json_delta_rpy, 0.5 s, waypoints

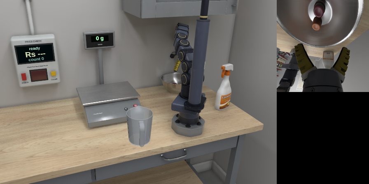R 164 -438 146, -24 26 -94, -62 -79 -6, 80. Camera -245 1134 721, 38 -82 -42, -91 -42 1

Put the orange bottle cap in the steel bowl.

{"arm": {"position": {"x": -6.7, "y": -5.8, "z": 15.9}, "rotation": {"roll": 1.4, "pitch": 2.0, "yaw": 1.1}, "grip": 1.00}}
